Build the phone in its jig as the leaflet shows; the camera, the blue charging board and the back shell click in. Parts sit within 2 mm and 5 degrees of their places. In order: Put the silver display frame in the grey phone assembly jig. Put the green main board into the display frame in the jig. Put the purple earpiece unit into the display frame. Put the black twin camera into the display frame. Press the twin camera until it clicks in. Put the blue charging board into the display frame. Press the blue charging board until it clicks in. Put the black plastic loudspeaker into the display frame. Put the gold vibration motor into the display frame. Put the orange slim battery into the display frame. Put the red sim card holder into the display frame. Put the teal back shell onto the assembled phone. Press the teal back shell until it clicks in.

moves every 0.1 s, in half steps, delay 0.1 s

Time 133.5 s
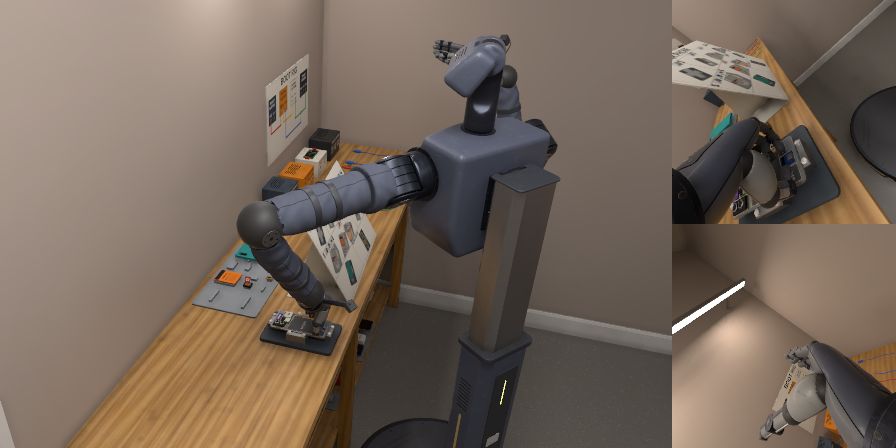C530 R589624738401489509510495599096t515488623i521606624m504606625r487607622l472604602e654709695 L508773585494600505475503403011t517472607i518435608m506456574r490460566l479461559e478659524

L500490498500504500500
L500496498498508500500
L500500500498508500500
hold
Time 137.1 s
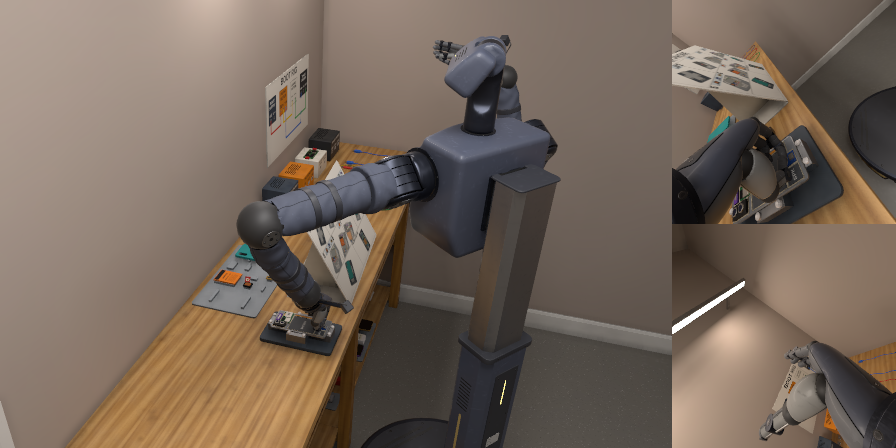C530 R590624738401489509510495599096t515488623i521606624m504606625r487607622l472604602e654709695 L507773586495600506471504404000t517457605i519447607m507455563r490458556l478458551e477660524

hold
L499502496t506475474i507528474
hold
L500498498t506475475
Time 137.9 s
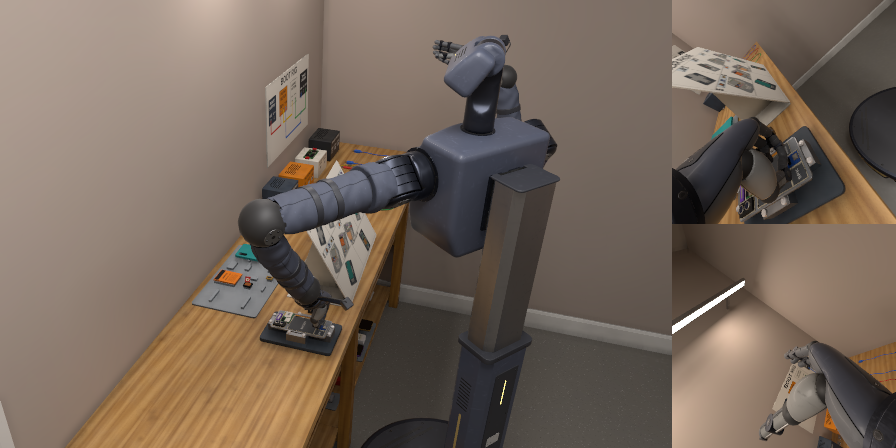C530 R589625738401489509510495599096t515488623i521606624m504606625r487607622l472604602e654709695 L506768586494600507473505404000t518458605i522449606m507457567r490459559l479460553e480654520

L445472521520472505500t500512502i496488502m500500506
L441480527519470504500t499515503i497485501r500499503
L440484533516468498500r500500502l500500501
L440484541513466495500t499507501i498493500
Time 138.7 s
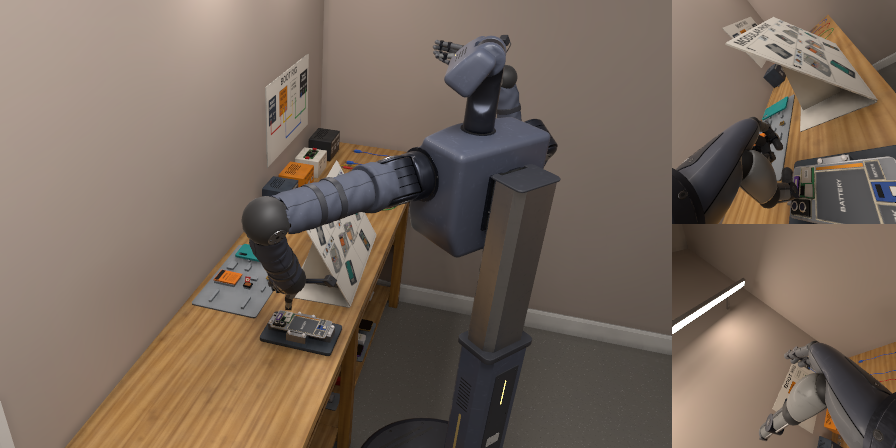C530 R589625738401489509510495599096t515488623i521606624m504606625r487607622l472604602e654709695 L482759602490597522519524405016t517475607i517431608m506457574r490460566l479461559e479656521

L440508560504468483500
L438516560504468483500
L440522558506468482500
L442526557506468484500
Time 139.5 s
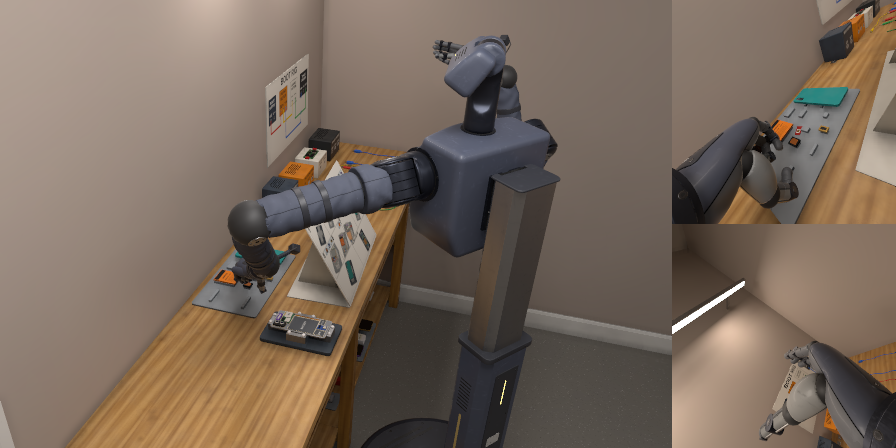C530 R589625738401489509510495599096t515488623i521606624m504606625r487607622l472604602e654709695 L457768626503596527567518428016t517475607i517431608m506457574r490460566l479461559e469669542

L474518537496464493500
L481512533495464495500
L487508530493464496500
L492506527491464498500
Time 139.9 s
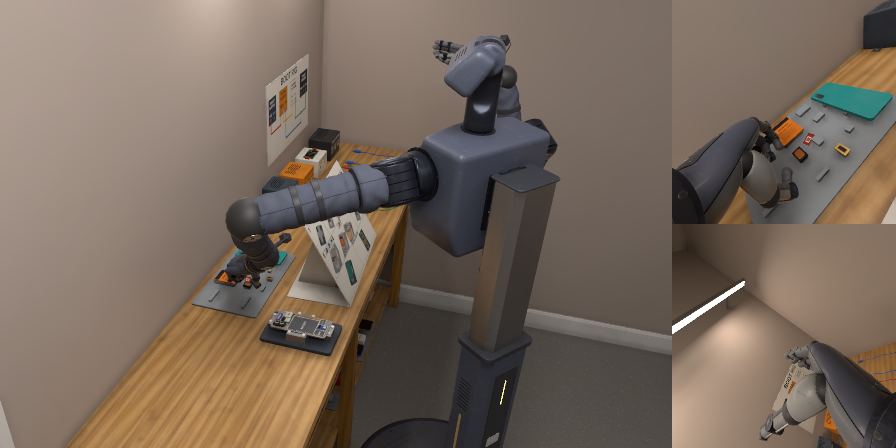C530 R589625738401489509510495599096t515488623i521606624m504606625r487607622l472604602e654709695 L452771634502597525584512448016t517475607i517431608m507457574r490460566l479461559e466672553

L497504523490464500500e493510555
L501506520488466503500e495510555
L501512514492476502500e499516546
L502518508494486501500e501516531
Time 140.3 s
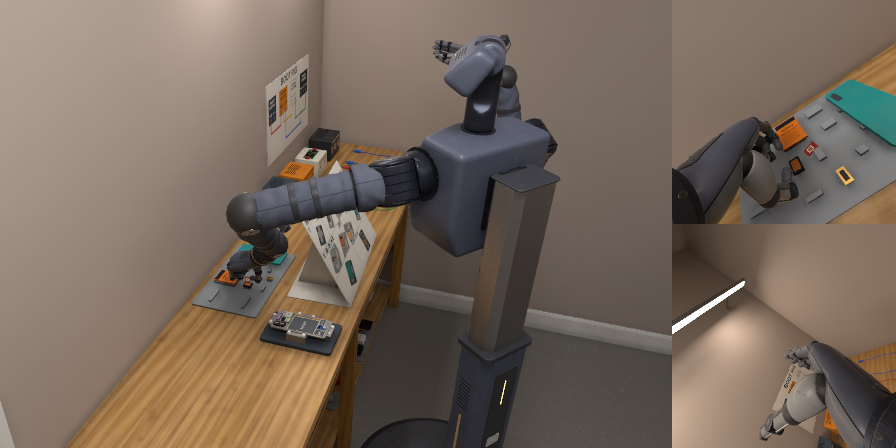C530 R589625738401489509510495599096t515488623i521606624m504606625r487607622l472604602e654709694 L451773639496598518595509470016t517475607i517431608m506457574r490460566l479461559e466675564

L500514502e502512516
L500506500e500504510
hold
hold
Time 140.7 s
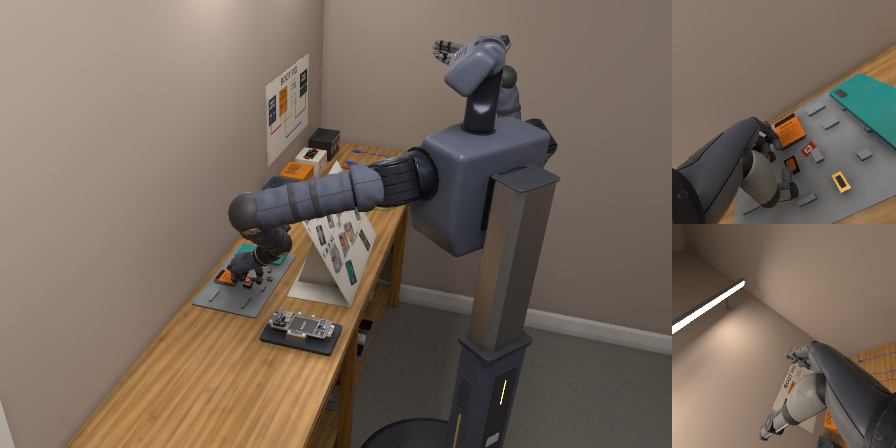C530 R589625738401489509510495599096t515488623i521606624m504606625r487607622l472604602e654709695 L451775639495599516596509473016t517475607i517431608m506457574r490460566l479461559e466676566

hold
L500498500500498500500
hold
hold
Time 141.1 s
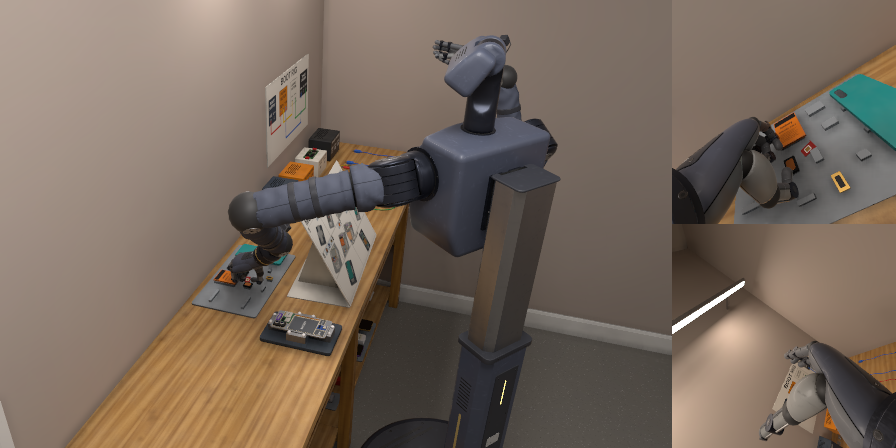C530 R589625738401489509510495599096t515488623i521606624m504606625r487607622l472604602e654709695 L451775639495599516596509474016t517475607i517431608m507457574r490460566l479461559e466676566

hold
L502508500t500502500i500498500
L504516499
L504520499
L501518498
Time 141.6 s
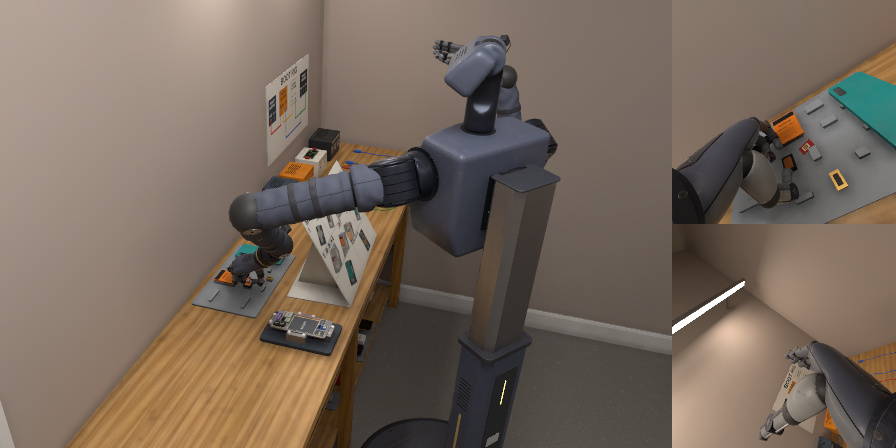C530 R589625738401489509510495599096t515488623i521606624m504606625r487607622l472604602e654709695 L452778639495599516596509474019t517476606i517429608m506457574r490460566l479461559e466678567

L500514500
L500508500
L500504500
hold
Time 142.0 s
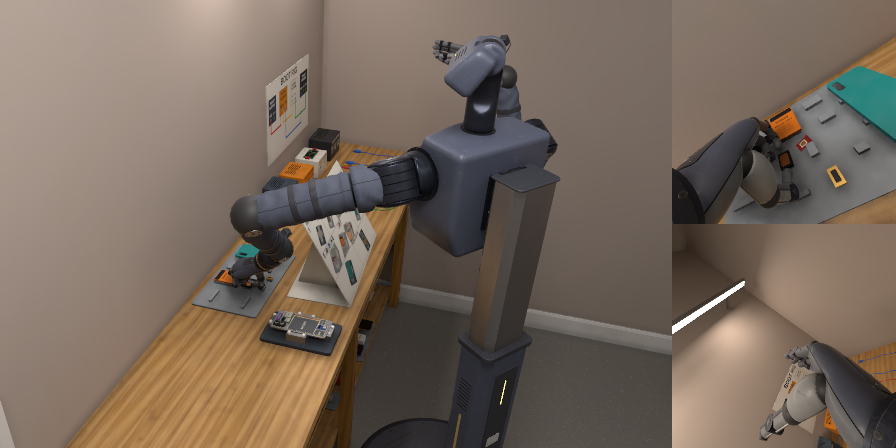C530 R589625738401489509510495599096t515488623i521606624m504606625r487607622l472604602e654709695 L452780639495599516596509474019t517477607i517429608m506457574r490460566l479461559e466679568

hold
Lt500496500i500504500
Lt500495500i500505500
hold
Li500505500
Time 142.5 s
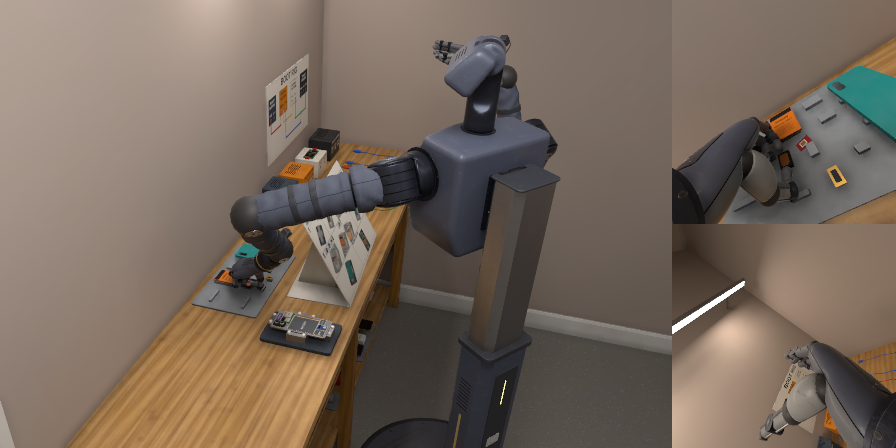C530 R589625738401489509510495599096t515488623i521606624m504606625r487607622l472604602e654709695 L452780639495599516596509474013t517473607i517433608m507457574r490460566l479461559e466679568

Li500505500
Lt500499500i500505500
Lt500502499i500501499
Lt500498498i500502498m500500498r500500498l500500499
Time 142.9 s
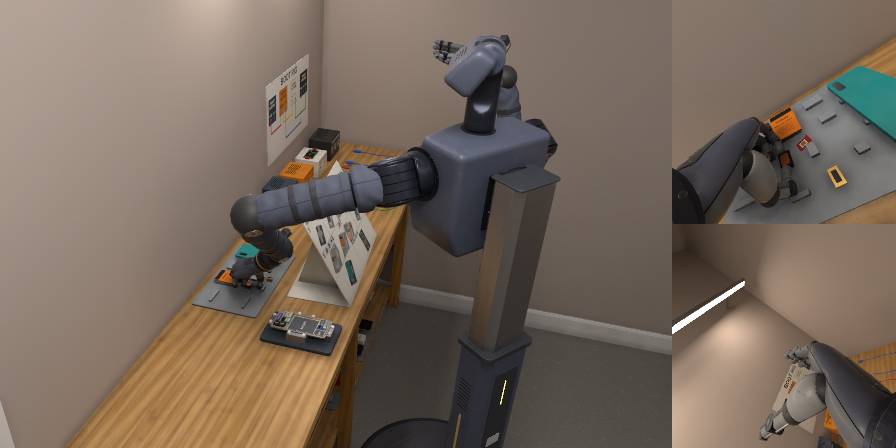C530 R589625738401489509510495599096t515488623i521606624m504606625r487607622l472604602e654709695 L452780639495599516596509474011t517473607i518437608m507457574r490460566l479461559e466679568

Lt500497498i500503498m500500497r500500497l501500497
Lt500496499m500500497
Li501504499m500500497r500500497
Li501505498m500500497r500500497l500500498
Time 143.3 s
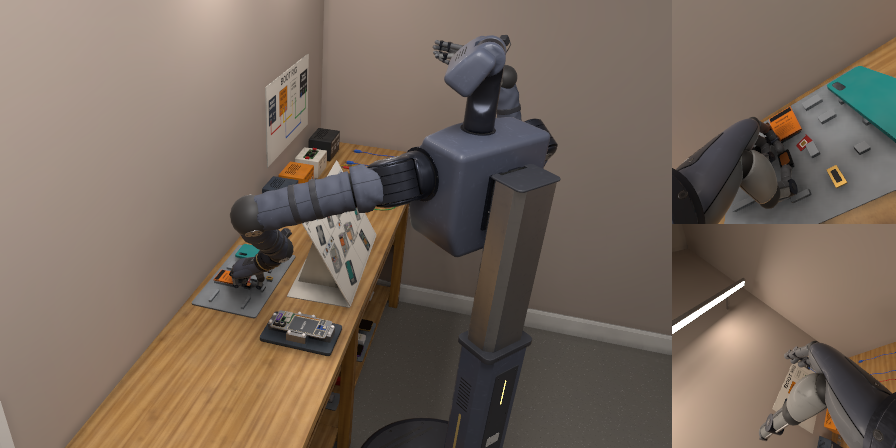C530 R589625738401489509510495599096t515488623i521606624m504606625r487607622l472604602e654709695 L452780639495599516596509474010t517471606i518436608m507457571r490460563l479461557e466679568

Lm500500497l500500498
Lm500500497r500500497l500500498
L500498500
L500494500m500500497r500499498l500499498
L500486500
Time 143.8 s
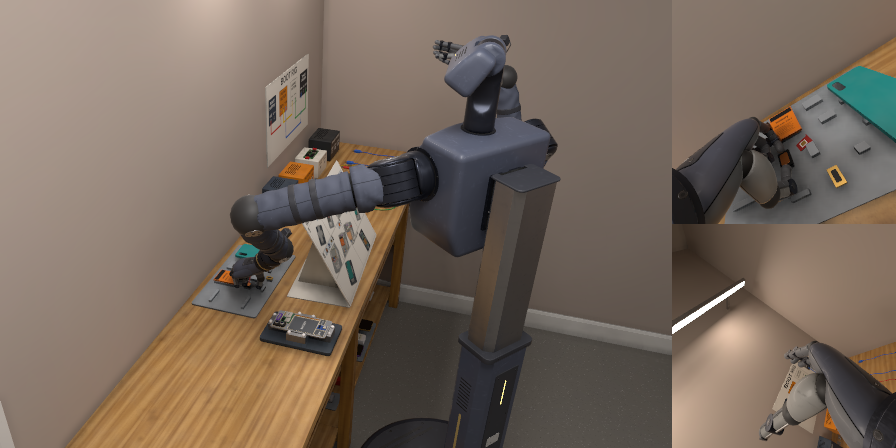C530 R589625738401489509510495599096t515488623i521606624m504606625r487607622l472604602e654709695 L452779639495599515596509474010t517471606i518436608m507457567r490460560l479461554e466679568

L500480498502500500500
L498470492504502499500m500499499r499499499l500499499
L494460483506506499500
L488458458511514493500
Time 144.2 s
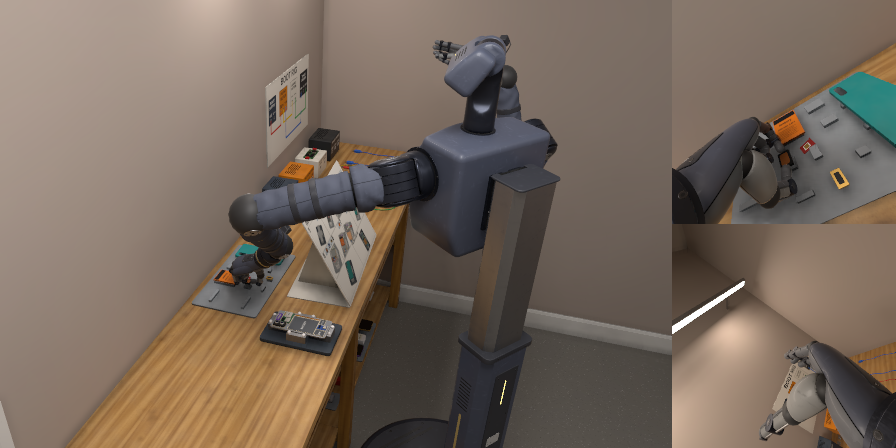C530 R589625738401489509510495599096t515488623i521606624m504606625r487607622l472604602e654709695 L451774638495598517596509473011t517471607i518436608m507456565r490459558l479460553e466675562

L487462431516518490500
L507464412518516489500
L534466410512510491500
L564472423502500493500
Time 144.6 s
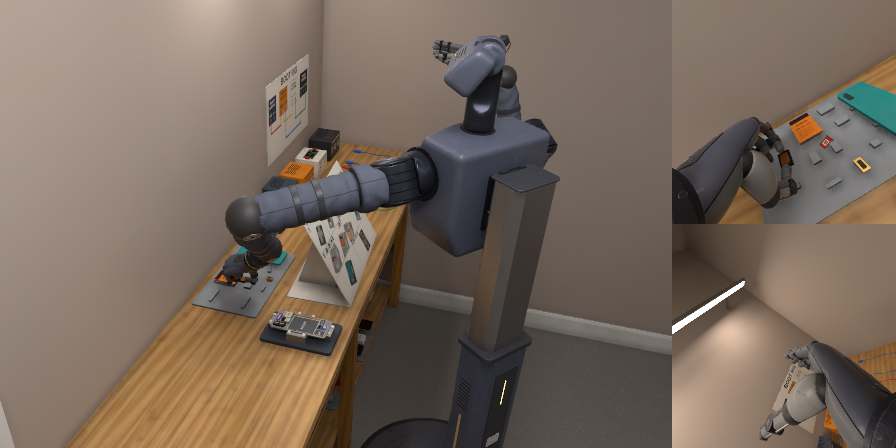C530 R589625738401489509510495599096t515488623i521606624m504606625r487607622l472604602e654709695 L452766623504596528593506464011t517471607i518436608m507456565r490459558l478459552e470666540

L586480438495492495500
L597488450491486498500
L600494453488484501500
L599498449488490503500e496508509
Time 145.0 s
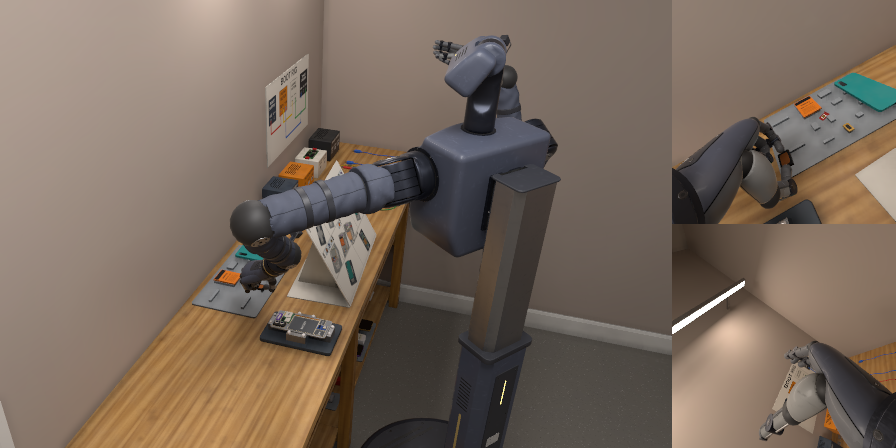C530 R589625738401489509510495599096t515488623i521606624m504606625r487607622l472604602e654709695 L470762610504597525595503470011t517471607i518436608m507456565r490459558l478459552e472664533

L593504443488496503500
L583508435489502505500
L581516425487506505500
L577518426485504506500e502530500
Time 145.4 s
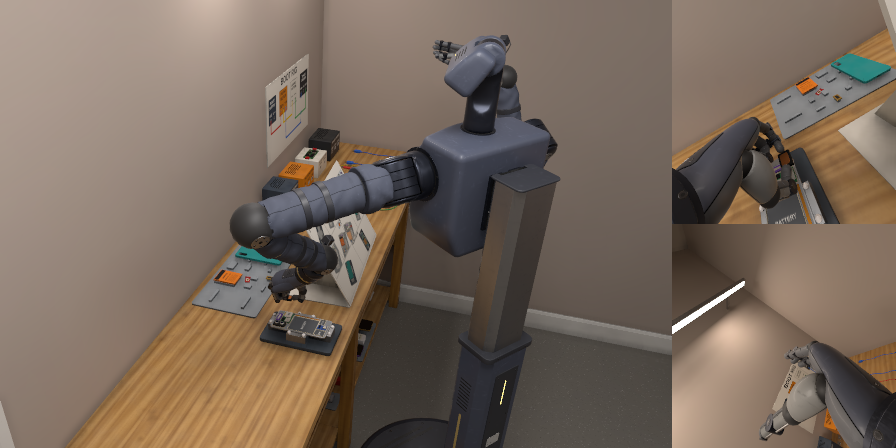C530 R589625738401489509510495599096t515488623i521606624m504606625r487607622l472604602e654709695 L489763597500599516596504472011t517471607i518436608m507456565r490459558l478459552e472667534

L571518429483500504500e505542505
L564516441484498502500
L553516454486496501500
L534520471490496500500
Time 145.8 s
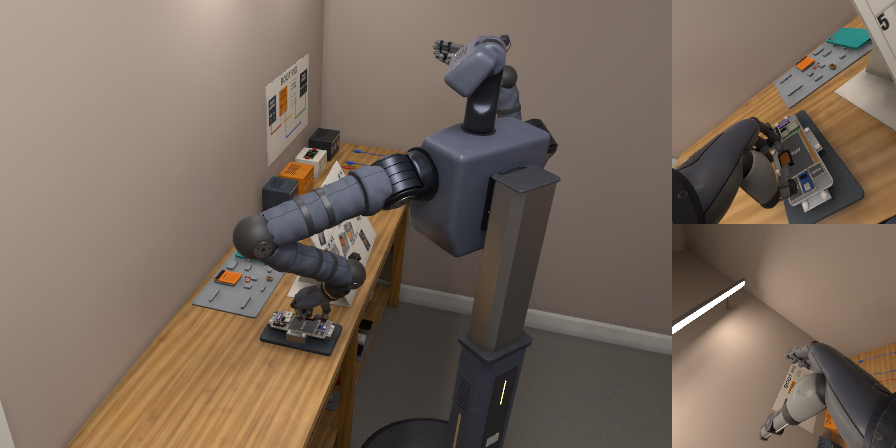C530 R589625738401489509510495599096t515488623i521606624m504606625r487607622l472604602e654709695 L504766582498600505596504471011t517471607i518436608m507456565r490459558l478459552e473677537

L517524486
L505516495498500500500
hold
L500500500
